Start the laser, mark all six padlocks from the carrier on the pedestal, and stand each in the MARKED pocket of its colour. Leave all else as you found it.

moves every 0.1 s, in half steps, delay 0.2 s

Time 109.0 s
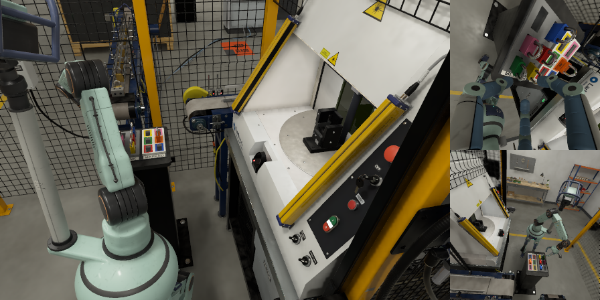C540 R381697514541591509589458518047t500469646i528516646m473516646e404602448

R516534505t500511500i490494500
R516536505t500511500i490494500m510494500
R517538502t500511500i489494500m510494500
R517534502t500503499i495497498m505497498
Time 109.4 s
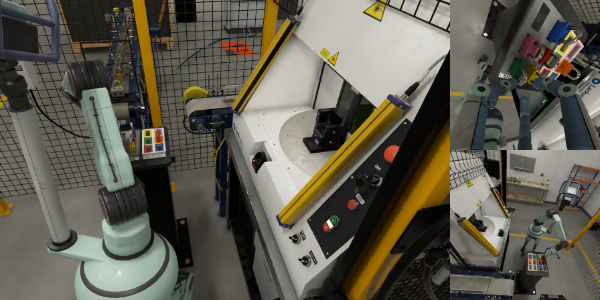C540 R384703515541591509589458518027t500479646i519511647m481511646e404603451

R513526502t500514493i481489489m518490489
R507516501t500503499i495497498m505498498
R503508501t500514494i485491491m515491492
Rt500522487i475486480m524486481
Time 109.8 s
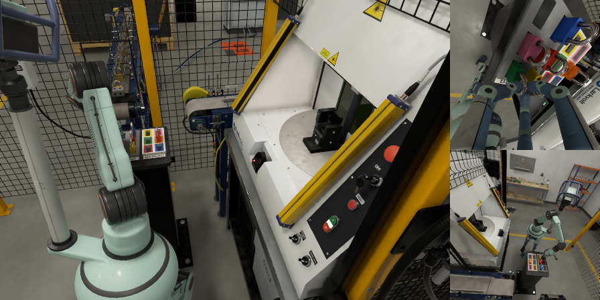C540 R387710516541591508589458518002t500489644i506504643m493504642e404604453

Rt500526481i470483471m529483472
Rt500519486i475487477m525487478
Rt500515491i480490485m520490486
Rt500495503i502503503m497503503
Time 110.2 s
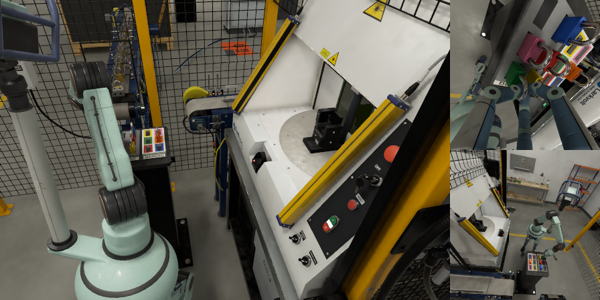C540 R388711516541591509589458518000t500494643i505501642m495501642e404605453

R500498500t500501500i495498498m505499499
R500496500t500508495i487494492m512495492
R500494500t500499500i501502501m499502501
R500490500t500501499i497500499m502500499
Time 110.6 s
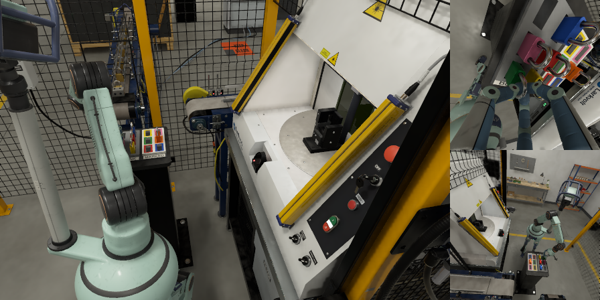C540 R388710516541591509589458518000t500491645i506502644m493503644e404604453

R500482500t500503499i495498498m504499499
R500474500i495498497
R500462500
R500448500499500498500
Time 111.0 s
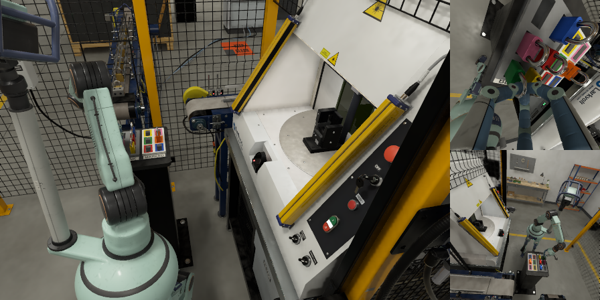C540 R388708516541591509589458518000t500490645i506503645m493503644e405603451

R502436499t500504498i495497497m505498497
R506428499i494497497
R517424498t500505498
R530424498m506497497
